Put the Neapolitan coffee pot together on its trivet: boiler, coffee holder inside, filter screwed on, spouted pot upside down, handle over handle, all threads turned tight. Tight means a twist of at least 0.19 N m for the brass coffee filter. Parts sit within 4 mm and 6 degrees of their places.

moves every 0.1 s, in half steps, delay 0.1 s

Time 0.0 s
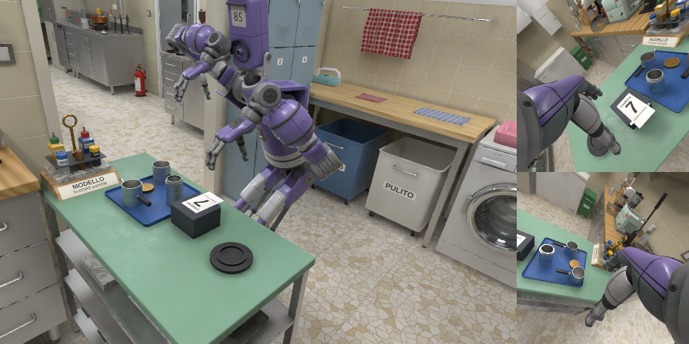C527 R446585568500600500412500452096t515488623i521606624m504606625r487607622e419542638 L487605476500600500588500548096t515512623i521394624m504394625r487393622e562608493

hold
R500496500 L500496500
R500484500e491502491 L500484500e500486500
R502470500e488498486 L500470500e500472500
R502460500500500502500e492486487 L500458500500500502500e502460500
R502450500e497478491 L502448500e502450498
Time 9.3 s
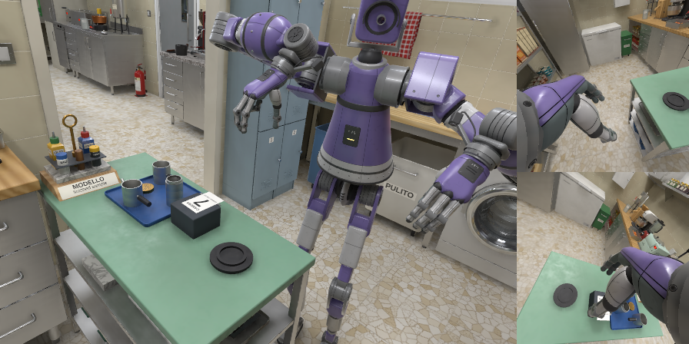C527 R504569452500600500410500457079t515500625i524594626m506593625r490540566e479522522 L589589397468591526558497581070t515493625i521410626m504406625r488405622e675579439

R403554535500544500500 L411570526518504525500t500505499m500499500
R408552540500544500500 L413568526516504525500m500499500
R410552542500544502500e486526536 L413568526517504523500
R413552547500544502500e488524535 L414568529519504523500
R413554551500546500500m500501500e490524535 L412572528519504523500
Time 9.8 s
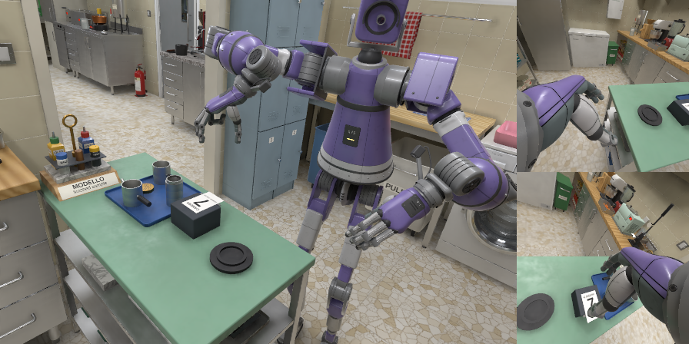C527 R479583462500600500400500496079t515500625i524594626m506593625r490540566e473531532 L564606404451577542563497578080t515501624i521406625m504405625r488405622e661597443

R416556557500546500500e490530535 L412572530517504523500
R419552560500546502500 L414568531517504523500
R423556565502546500500 L415576535519504523500
R424552567500544500500 L416570533517502523500
R430554570500544500500 L422566532515502521500
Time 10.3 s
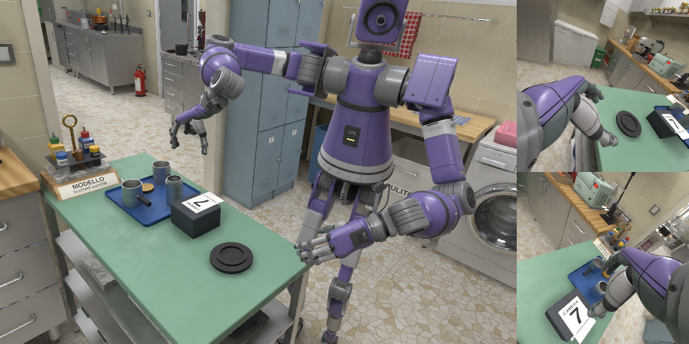C527 R456598477500600500408500539079t515500625i524594626m506594625r490540566e471539541 L540625413439556556567498575080t515501624i521406625m504405625r488405622e643611450

R433552574500544502500 L430558529515502519500
R435554579502546502500 L448546524512502516500
R439552579502544500500 L467530517507500509500
R444552584500544500500 L482518509503500505500
R448550587500542500500e503512529 L493506503
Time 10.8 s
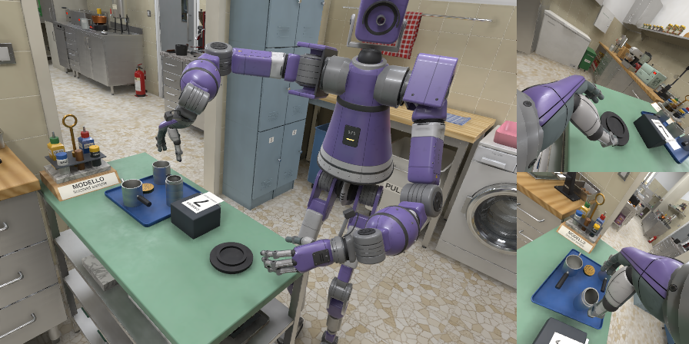C527 R438612497500600500431500573079t515500625i524594626m506594625r490540566e470545550 L524638420433539563568500573080t515501624i521406625m504405625r488405622e628616458

R451550591500542502500
R455548592500540502500
R458550595500540500500
R463544593500538500500
R469540590500536500500
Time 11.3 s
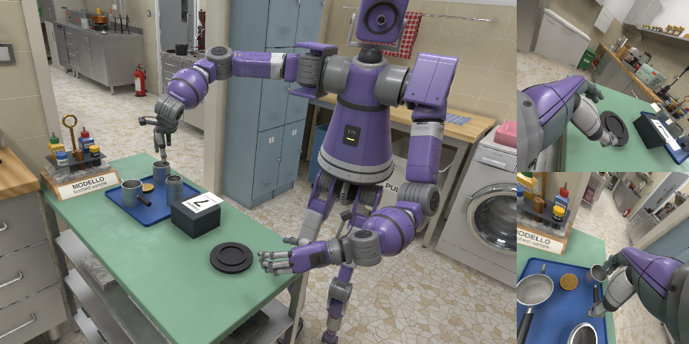C527 R425625522500600500464500593079t515500625i524594626m506594625r490540566e471550557 L523639421433538563568500573080t515501624i521406625m504405625r488405622e626616458

R477534579500530500500
R484526562502522502500
R491518545502514502500
R496510524500508500500
hold
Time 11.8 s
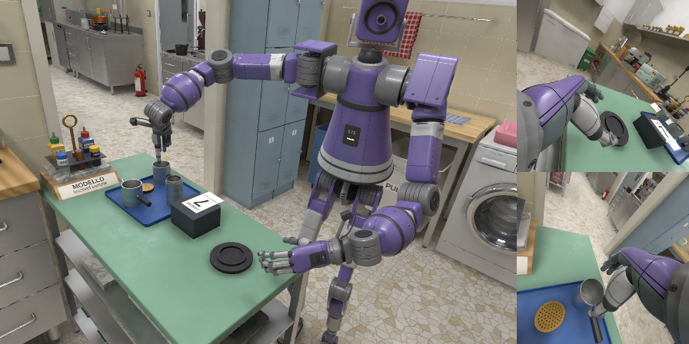C527 R419634541500600500488500599079t515500625i524594626m506594625r490540566e472553561 L523639421433538563568500573080t515501624i521406625m504405625r488405622e626616458

hold
hold
R500500500
hold
hold
R500520498
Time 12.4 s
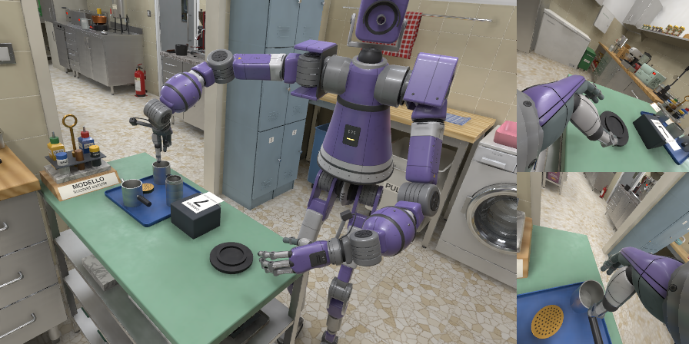C527 R419634542500600500489500599079t515500625i524594626m506594625r490540566e472553561 L523639421433538563568500573080t515501624i521406625m504405625r488405622e626616458

R501542496
R500552498
R500550500
R500542500
R500532500
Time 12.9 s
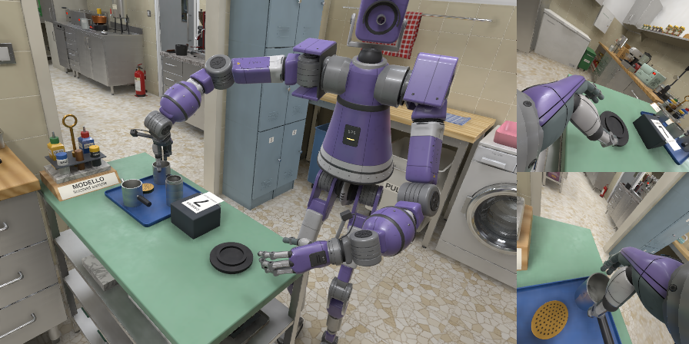C527 R419645541500600500489500599079t515500625i524594626m506594625r490540566e472557557 L523639421433538563568500573080t515501624i521406625m504405625r488405622e626616458

R500518500
hold
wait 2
Rt500504500i500496500m500495500
hold
Ri500496500m500495500
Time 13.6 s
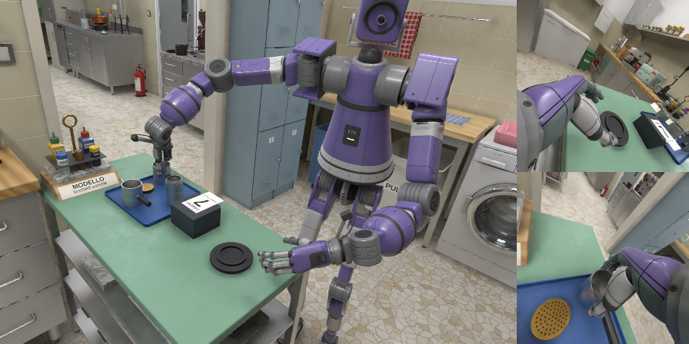C527 R419648541500600500489500599075t515502625i524592626m506592625r490540566e472559554 L523639421433538563568500573080t515501624i521406625m504405625r488405622e626616458

Rt500503500i500496500m500495500
Rt500503500i500496500m500495500
Rt500503500i500495500m500495500
Rt500503500i500495500m500495500
Rt500503500i500495500m500495500
Rt500499500i500495500m501500500
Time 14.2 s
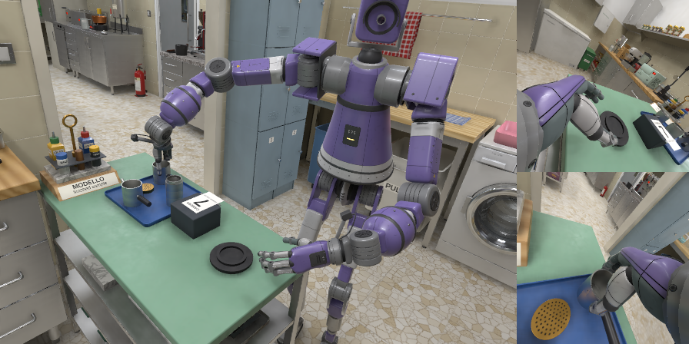C527 R419648541500600500489500599062t515506625i524584626m506583625r490540566e472559554 L523639421433538563568500573080t515501624i521406625m504405625r488405622e626616458

Rt500506500i500498500m500497500
Rt501521498i499492499m500491498r500500498
R500498500t502535495i499486498m499484496r500500497
R500484500t502537493i498483497m500483495r500500497
R500466500t502538492i498480497m500480495r500500497
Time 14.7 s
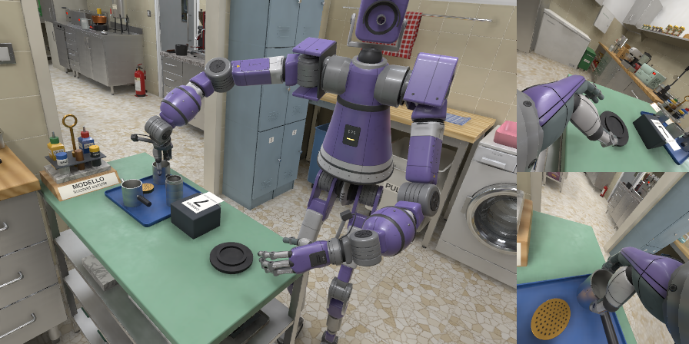C527 R419648541500600500489500599058t516508625i524582625m506582625r490540563e472559555 L523639421433538563568500573080t515501624i521406625m504405625r488405622e626616458

R500454500r500500497
R502452500
R502468500r500501497
R500488500
hold
